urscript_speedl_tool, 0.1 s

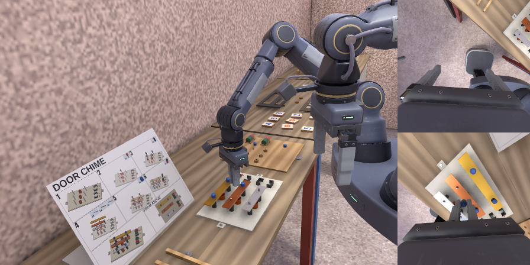R 70 554 909, 0 100 0, -41 0 91, 14. L 219 292 522, 0 100 0, 1 0 100, 110. Base. Camera 651, -3 38 93, 100 9 0

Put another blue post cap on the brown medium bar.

speedl(in_tool([0.065, -0.044, 0.066, 0.00, 0.00, 0.00]), a=5) # right
rq_move(255) # right
speedl(in_tool([0.002, -0.006, 0.002, 0.00, 0.00, 0.00]), a=5) # left
rq_move(0) # left
set_base([0.000, 0.000, 0.00])
